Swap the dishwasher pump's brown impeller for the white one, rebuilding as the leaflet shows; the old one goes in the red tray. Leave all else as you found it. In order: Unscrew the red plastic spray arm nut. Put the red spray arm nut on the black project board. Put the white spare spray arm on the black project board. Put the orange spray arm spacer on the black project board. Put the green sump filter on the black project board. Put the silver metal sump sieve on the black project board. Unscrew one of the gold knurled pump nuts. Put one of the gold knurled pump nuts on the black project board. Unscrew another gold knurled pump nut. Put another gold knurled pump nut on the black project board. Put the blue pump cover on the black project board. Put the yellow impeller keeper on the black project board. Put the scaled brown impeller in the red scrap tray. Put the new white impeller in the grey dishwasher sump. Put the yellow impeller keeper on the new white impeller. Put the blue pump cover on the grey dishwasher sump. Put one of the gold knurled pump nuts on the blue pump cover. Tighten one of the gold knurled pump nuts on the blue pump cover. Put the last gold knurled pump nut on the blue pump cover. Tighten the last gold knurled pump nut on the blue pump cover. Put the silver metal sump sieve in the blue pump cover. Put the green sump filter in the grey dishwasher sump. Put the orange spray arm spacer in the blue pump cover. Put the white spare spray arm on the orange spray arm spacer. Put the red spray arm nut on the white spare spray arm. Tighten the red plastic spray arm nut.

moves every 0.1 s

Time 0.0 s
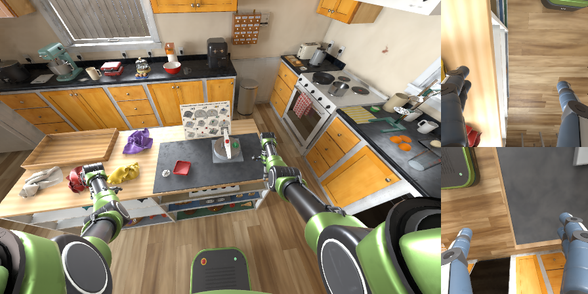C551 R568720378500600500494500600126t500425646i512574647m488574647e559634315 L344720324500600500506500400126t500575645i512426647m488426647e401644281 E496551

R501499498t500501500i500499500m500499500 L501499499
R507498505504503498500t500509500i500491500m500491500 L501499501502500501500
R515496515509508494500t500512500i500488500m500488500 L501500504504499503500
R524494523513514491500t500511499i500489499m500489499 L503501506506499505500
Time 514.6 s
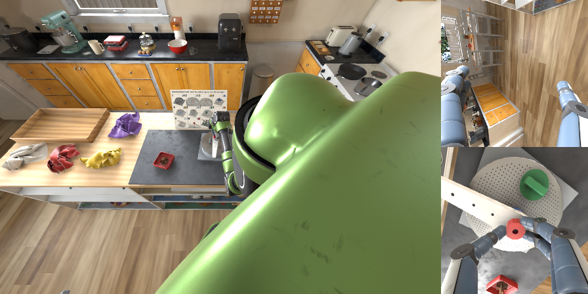C556 R490701405500600499549499413020t500481645i512517647m488518646e516659308 L362669206418557509557582494126t500575645i512426647m488426647e475660193 E446556

hold
hold
hold
hold
R500498499500498500500t500506498i500494498m500495498
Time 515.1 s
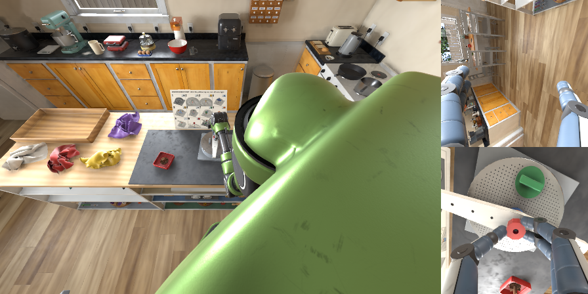C556 R489700405500600500540500409020t500481645i512518647m488519646e516660306 L362669206418557509557582494126t500575645i512426647m488426647e474660193 E446556

R500498499500494500500t500502499i500498499m500498499
R500499499500481500500t500499500i500501500m500501500
R500499499500466500500t500498500i500502500m500502500
R500499498500449500500t500496500i500502500m500503500
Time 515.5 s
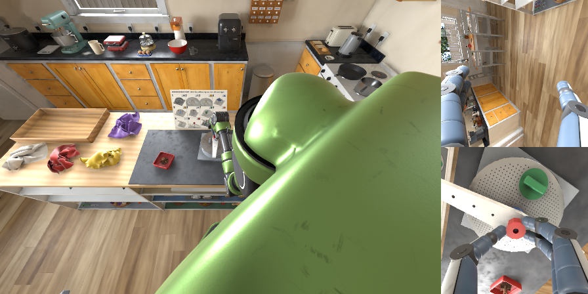C556 R489700405500600500555499417023t500479645i512520647m488520647e516659307 L362669206418557509557582494126t500575645i512426647m488426647e474660193 E446556

R500499498500438501500t500496500i500503500m500504500
R500499499500430501500
R500499499500427501500i500503500
R500498499500426501500
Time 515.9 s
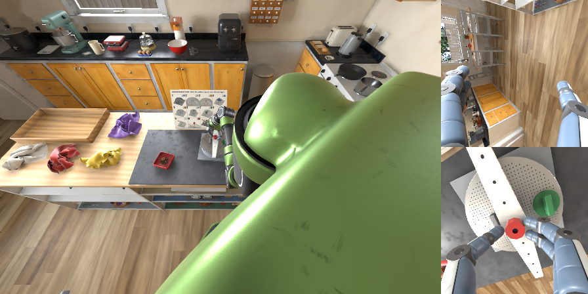C556 R489701405501600500594499466030t500476645i512522647m488523647e517657316 L362669206418557509557582494126t500575645i512426647m488426647e474660193 E446556

R500498498500430501500m500501500
R500498498499449502500t500499501
hold
R500499498499489501500
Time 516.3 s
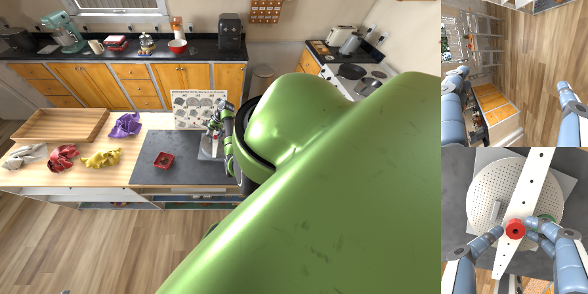C556 R489700404500600500593500538032t500475646i512524647m488524647e516653325 L362669206418557509557582494126t500575645i512426647m488426647e475660192 E446556

hold
hold
hold
R500499499500501499500t500506500i500494500m500495500
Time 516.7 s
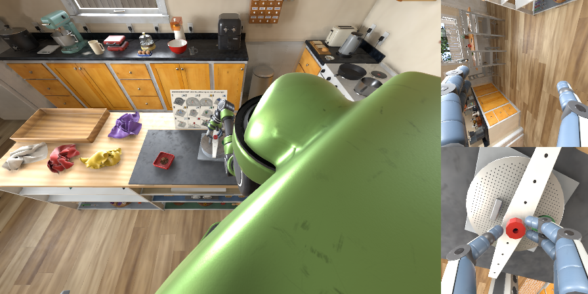C556 R489700405499600500591501541032t500475646i512524647m488524647e516652326 L362669206418557509557582494126t500575645i512426647m488426647e475660193 E446556

R500499499500503499500
R500499499500504500500t500506500i500494500m500495500
R500499499500505500500t500504500i500498500m500495500
R501499499500507500500t500503498i500496498m500498499
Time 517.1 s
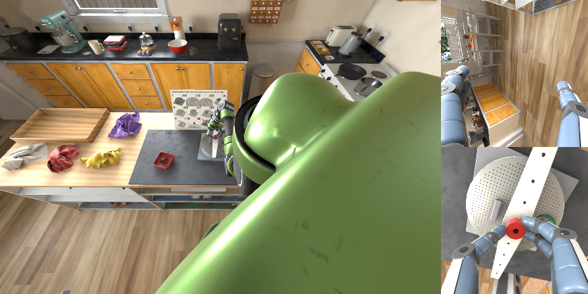C556 R489700405500600500593500536022t500480646i512520648m488520647e516652326 L362669206418557509557582494126t500575645i512426647m488426647e475660193 E446556

R501499499500509500500t500506497i500494497m500496498
R500499499500518500500t500507497i500493497m500496498
R500498499500528500500i500494498
R500498499501545500500
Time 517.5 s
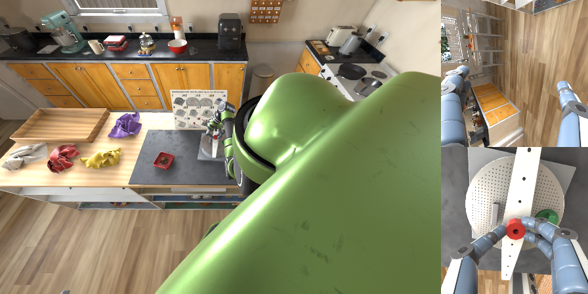C556 R489701405500600499598500520021t500481645i512519646m488519646e516654323 L362669206418557509557582494126t500575645i512426647m488426647e475660192 E446556

R501498499501558500500
R501498499501568500500
R501498499501572500500
R501498499501573500500t500508497i500493498m500495498
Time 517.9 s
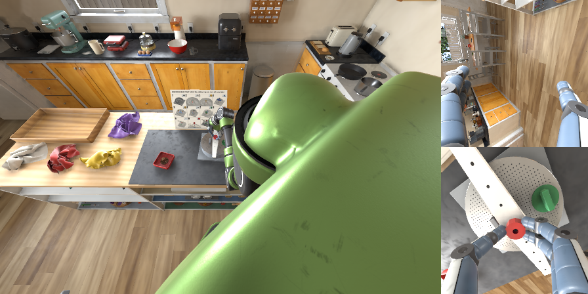C556 R489701405501600499582499443021t500480645i512519646m488519646e517658312 L362669206418557509557582494126t500575645i512426647m488426647e475660193 E446556

R501498500501570500500t500509497
R501498500502550501500t500510497i500492498
R500498500502528500500m500495499
hold
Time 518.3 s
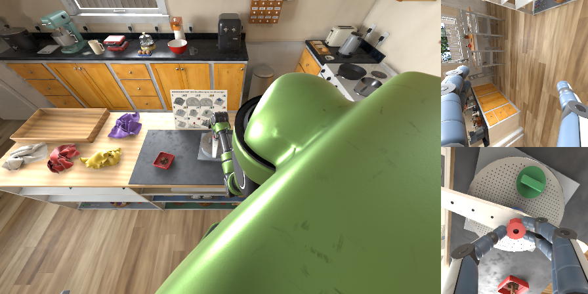C556 R490701405500600500542500409020t500481645i512519647m488519646e516660306 L362669206418557509557582494126t500575645i512426647m488426647e475660193 E446556

Rt500506498i500494498m500496499
hold
Ri500493498
R500498499500499500500t500503499i500496499m500498499
R501498499500497500500t500501500i500499500m500499500
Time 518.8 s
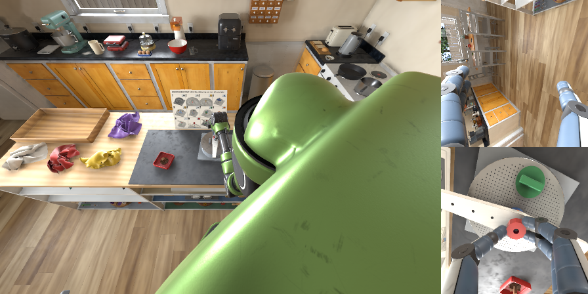C556 R489701405500600500540500409021t500481645i512519647m488519646e516660306 L362669206418557509557582494126t500575645i512426647m488426647e474660193 E446556

R500498499500488500500t500499500i500501500m500501500
R500499498500474500500t500497500i500503500m500503500
R500499498500458500500t500496500i500504500m500504500
R500499498500443501500t500496500m500504500
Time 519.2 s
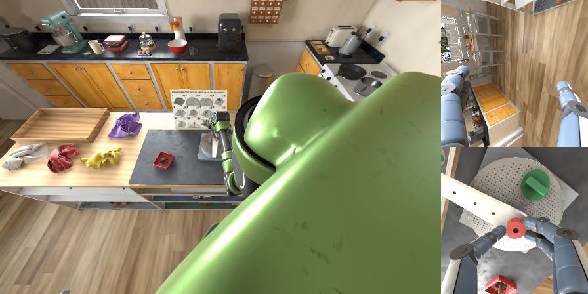C556 R489700405501600499561499421027t500478645i512522647m488522646e516659308 L362669206418557509557582494126t500575645i512426647m488426647e475660193 E446556

R500499499500433501500t500497500m500502500
R500499499500428501500t500498500i500501499
R500499499500426501500
R500499498500426501500t500499500
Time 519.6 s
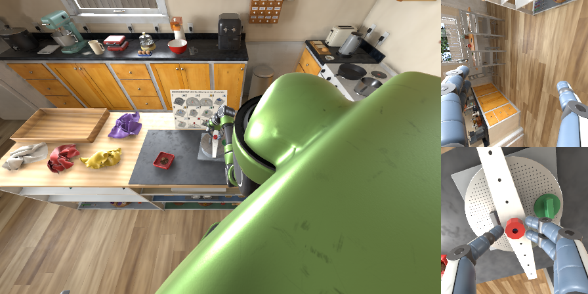C556 R489701405501600500599499486032t500475645i512524647m488524646e517656317 L362669206418557509557582494126t500575645i512426647m488426647e474660193 E446556

R500498498500439502500
R499498498499461502500
R500498498
R500499498499494500500
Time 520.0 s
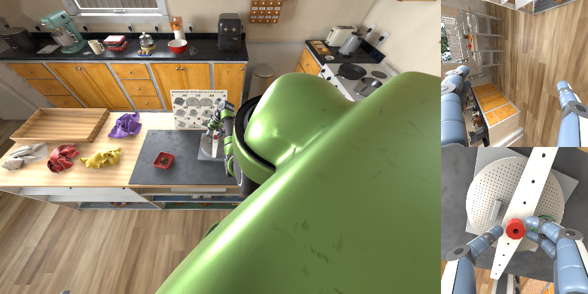C556 R489700404500600500593500538032t500475645i512525646m488524646e516652325 L362669206418557509557582494126t500575645i512426647m488426647e475660192 E446556

hold
hold
R500499499500501500500t500504500i500496500m500496500
R501499499500502500500t500505500
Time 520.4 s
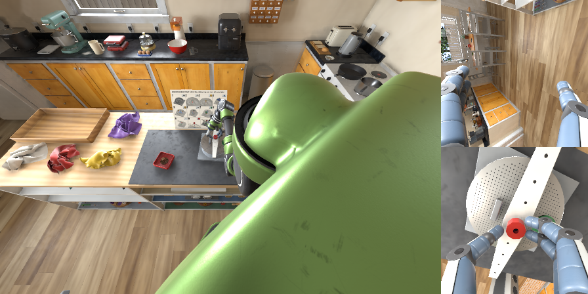C556 R489700405500600500592500540029t500476645i512523646m488522646e516652326 L362669206418557509557582494126t500575645i512426647m488426647e475660193 E446556

R501499499500504500500t500505500i500495500m500496500
R501499498500505500500t500505500i500495500m500496500
R500499498500507500500t500501500i500495500m500496500
R500499499500510500500t500502499i500499500m500499500
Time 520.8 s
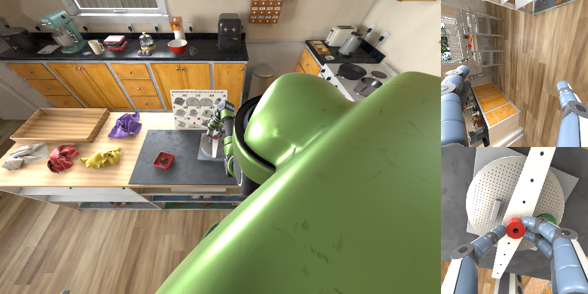C556 R489700404500600500593500535023t500479646i512520647m488519647e516653325 L362669206418557509557582494126t500575645i512426647m488426647e475660193 E446556

R500499499500518500500t500506498i500496499m500497499
R500499499500528500500t500510496i500494497m500494497
R500499499500544500500m500494498
R501499500500558500500t500510497i500492498m500493498
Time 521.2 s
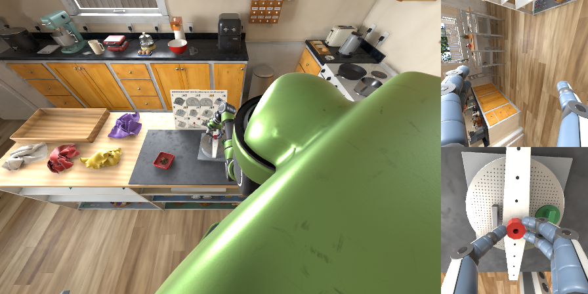C556 R489701405500600499600500508021t500481645i512519646m488519646e517655321 L362669206418557509557582494126t500575645i512426647m488426647e475660193 E446556

R501498500501568500500i500492498
R501498500501572500500t500508497i500493498m500494498
R501499499501573500500t500509497i500493498m500494498
R501499500501570500500
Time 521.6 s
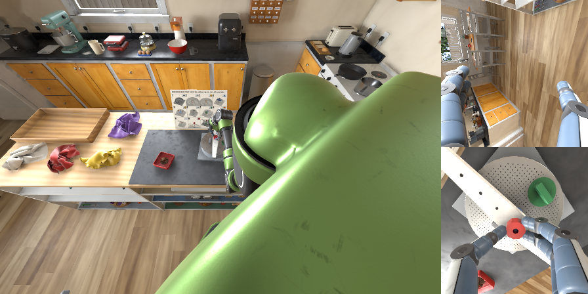C556 R489701405500600498569499428021t500481645i512519646m488518646e517659310 L362669206418557509557582494126t500575645i512426647m488426647e475660193 E446556

R501498500502551500500
hold
hold
hold
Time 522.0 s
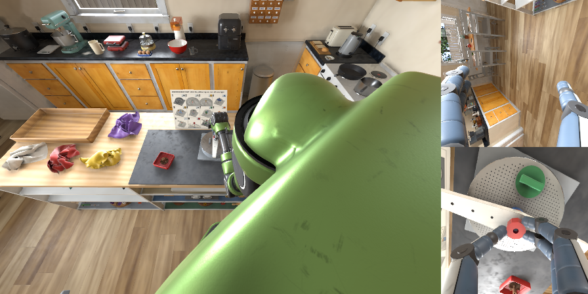C556 R489700405500600500541500409021t500481645i512519646m488518646e516660306 L362669206418557509557582494126t500575645i512426647m488426647e475660193 E446556

hold
hold
R500498499500498500500t500505499i500496499m500497499
R500498499500494500500t500499500i500499500m500499500
R500499499500481500500t500498500i500501500m500501500
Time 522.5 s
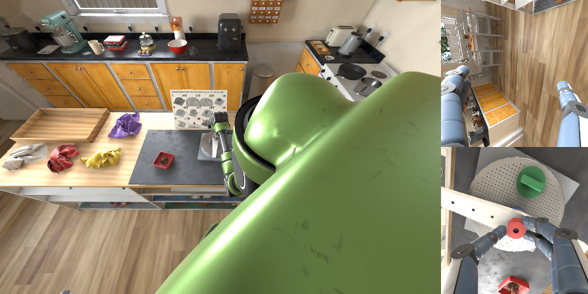C556 R489700405500600500544500410023t500480645i512520647m488519646e516660306 L362669206418557509557582494126t500575645i512426647m488426647e474660193 E446556

R500499499500466500500t500497500i500502500m500503500
R500499498500450500500t500496500i500503500m500504500
R500499498500438500500t500497500
R500499498500430501500i500503500
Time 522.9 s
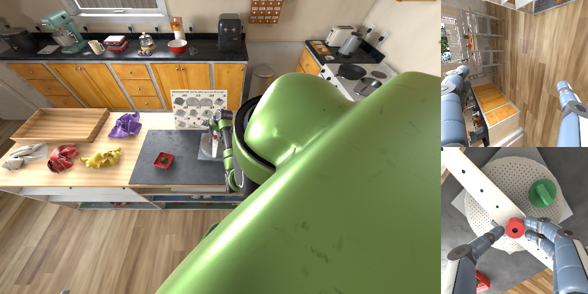C556 R489700405501600500585499447030t500476645i512523647m488523646e517659310 L362669206418557509557582494126t500575645i512426647m488426647e474660193 E446556

R500499499500427501500t500499500m500501500
R500499499500426502500t500499500m500501500
R500498499500430501500t500499500m500501500
R500498498499449501500
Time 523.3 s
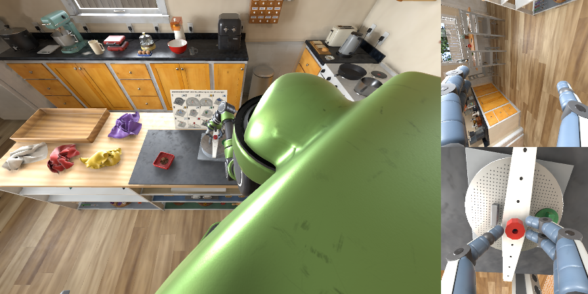C556 R489701405501600501597499525032t500475645i512525647m488524647e516654322 L362669206418557509557582494126t500575645i512426647m488426647e474660193 E446556

R500498498499472501500t500499500
hold
hold
hold
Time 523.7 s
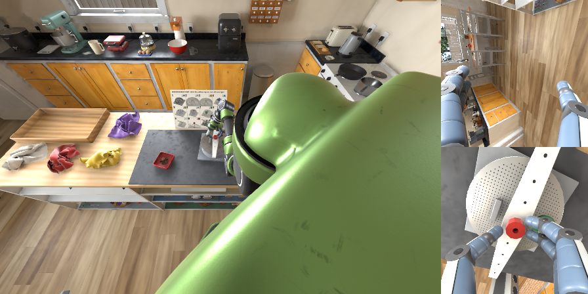C556 R489700404500600500592500540033t500474645i512525647m488524647e516652326 L362669206418557509557582494126t500575645i512426647m488426647e475660193 E446556

hold
R500499499t500504500i500494499m500495500
R500499499500502500500
R500499499500504500500t500504500i500494500m500495500
R500499499500505500500t500504500i500495500m500495500
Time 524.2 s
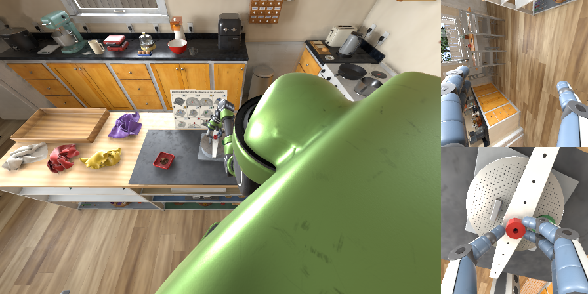C556 R489700404500600500592500538025t500478645i512520646m488520647e516652326 L362669206418557509557582494126t500575645i512426647m488426647e475660193 E446556

R500499499500507500500t500504500i500501500
R500499499500509500500t500501499i500498499m500499499
R500499499500517500500t500505498i500495498m500496498
R500499499500528500500t500507497i500492498m500494498
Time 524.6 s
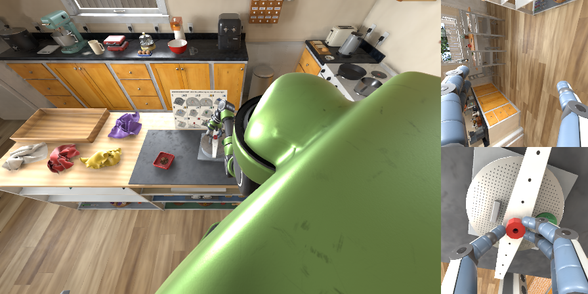C556 R489700405500600500596500529023t500479645i512519646m488519647e516653325 L362669206418557509557582494126t500575645i512426647m488426647e474660193 E446556

R500499499500545500500t500506498i500495498m500495498
R501499499501559500500i500495499
R501499499501568500500m500495499
R501499499501572500500m500495499
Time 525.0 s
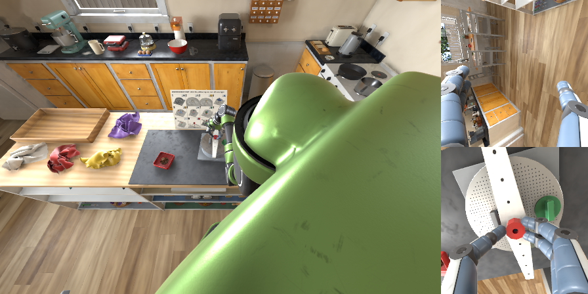C556 R489700405500600499596499471022t500479645i512518646m488518646e517657315 L362669206418557509557582494126t500575645i512426647m488426647e474660193 E446556

R501499500501573500500t500507498i500494498m500494498
R501499500501570500500t500508498i500493498m500493498
R500498500502550500500
R500498500502528500500t500509497m500494498
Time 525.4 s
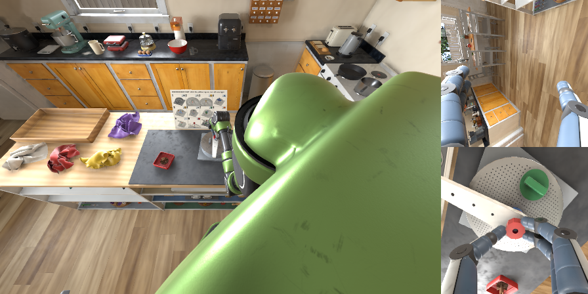C556 R490700405500600499549499413021t500480645i512518646m488518646e516659307 L362669206418557509557582494126t500575645i512426647m488426647e475660193 E446556

hold
hold
hold
hold
R500499499500498500500t500504499i500496499m500496499
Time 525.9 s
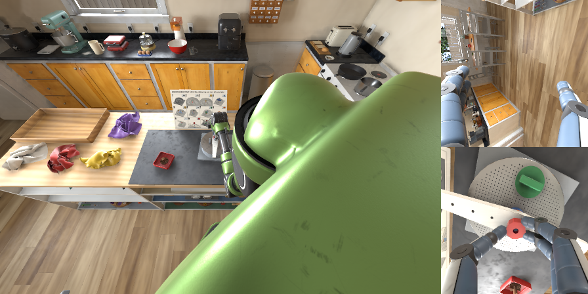C556 R489700405500600500540500408021t500480645i512519647m488519646e516660306 L362669206418557509557582494126t500575645i512426647m488426647e474660193 E446556

R500499499500494500500t500499500i500499500m500499500
R500499499500482500500t500498500i500501500m500501500
R500499499500468500500t500497500i500503500m500503500
R500499499500451500500t500497500i500503500m500504500
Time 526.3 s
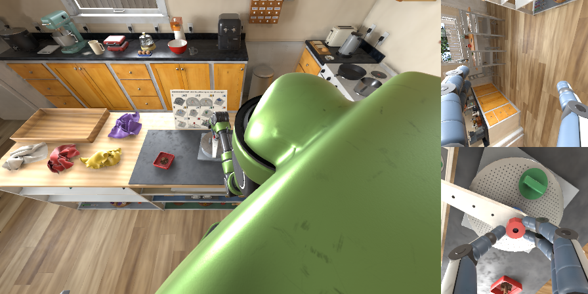C556 R489700405500600500555500416025t500478645i512521647m488520647e516659307 L362669206418557509557582494126t500575645i512426647m488426647e474660193 E446556

R500499499500438500500t500498500
R500499498500430501500i500503500m500503500
R500499499500427501500t500499501
R500499499500426502500
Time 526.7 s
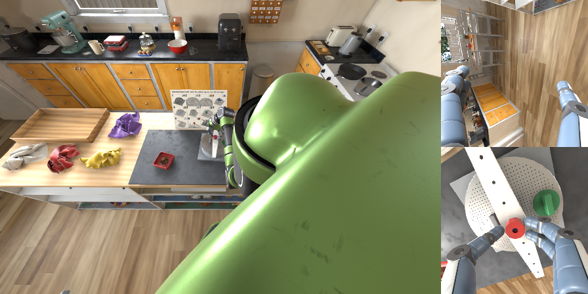C556 R489701405501600500597499474031t500476645i512524647m488524647e517657315 L362669206418557509557582494126t500575645i512426647m488426647e474660193 E446556

R500498498500430501500
R500498498499449501500t500499500
R499498498499472501500
hold
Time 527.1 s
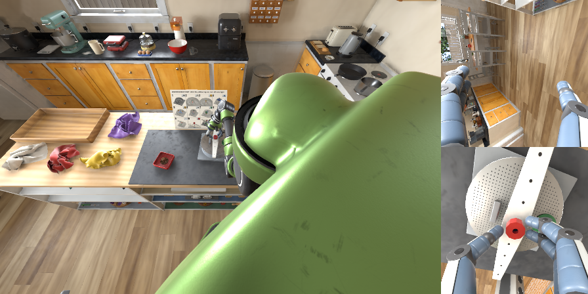C556 R489700404500600501593500536032t500475646i512525647m488524647e516653325 L362669206418557509557582494126t500575645i512426647m488426647e475660192 E446556

hold
hold
hold
hold
R501499499t500504500i500495500m500495500
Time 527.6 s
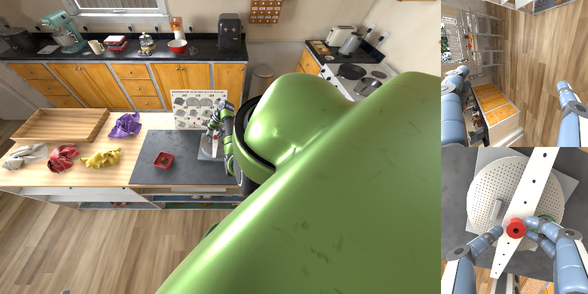C556 R489700405500600500592500539033t500474646i512525647m488524647e516652326 L362669206418557509557582494126t500575645i512426647m488426647e475660193 E446556

R501499499500502500500t500505500i500494500
R501499499500504500500t500505500i500494500m500495500
R500499498500505500500t500505500i500495500m500495500
R500499499500507500500t500504499i500497499m500497499
